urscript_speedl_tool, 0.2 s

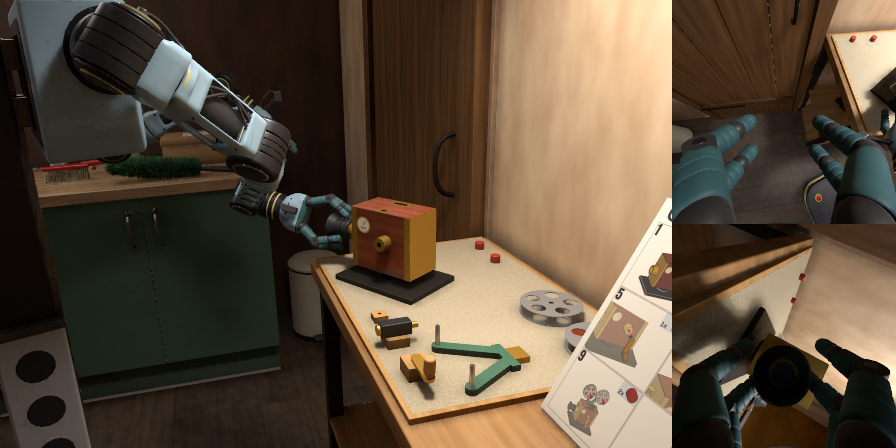R -6 366 1115, 92 26 -29, 35 -87 34, 64, tips 19 -40 131, 19 40 131, -19 25 132, -19 -26 132. L -135 248 1381, 64 76 6, 11 -1 -99, 57, tips 19 37 131, 19 -37 131, -19 -37 131, -19 37 131. Base. Camera 456, -1 31 95, 100 5 0

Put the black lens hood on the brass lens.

speedl(in_tool([-0.010, 0.001, 0.014, 0.06, 0.12, 0.03]), a=5) # right
rq_move(108) # right
set_thumb([0.000, 0.000, 0.000]) # right
set_index([0.000, 0.000, 0.000]) # right
set_middle([0.000, 0.000, 0.000]) # right
set_ring([0.000, 0.000, 0.000]) # right
speedl(in_tool([0.000, 0.000, 0.000, 0.00, 0.00, 0.00]), a=5) # left
rq_move(123) # left
set_thumb([0.000, 0.000, 0.000]) # left
set_index([0.000, 0.000, 0.000]) # left
set_middle([0.000, 0.000, 0.000]) # left
set_ring([0.000, 0.000, 0.000]) # left
set_base([0.000, 0.000, 0.00])
